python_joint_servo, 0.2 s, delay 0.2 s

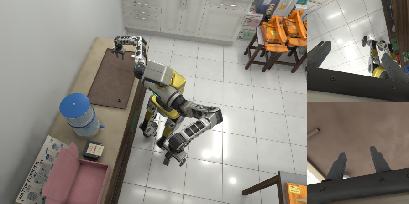R joints 86 136 -117 64 109 -65 81, -104 -700 91, 3 1 -100, 37 -93 0, 52. L joints -7 137 20 80 136 -104 7, 370 400 508, 0 0 -100, 0 -100 0, 110. Torso joints 439. Base. Camera 693 566 1591, -38 -38 -85, -72 70 1
right.servo_j([1.502, 2.376, -2.048, 1.117, 1.901, -1.130, 1.408])
right.gripper.move(0.052)
left.servo_j([-0.115, 2.393, 0.341, 1.388, 2.370, -1.821, 0.123])
left.gripper.move(0.110)
torso.move(0.439)
base.move(0.000, 0.000, 0.000)

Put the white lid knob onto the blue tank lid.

right.servo_j([1.627, 2.436, -2.057, 0.918, 1.824, -1.188, 0.444])
right.gripper.move(0.056)
left.servo_j([-0.114, 2.393, 0.341, 1.389, 2.369, -1.820, 0.123])
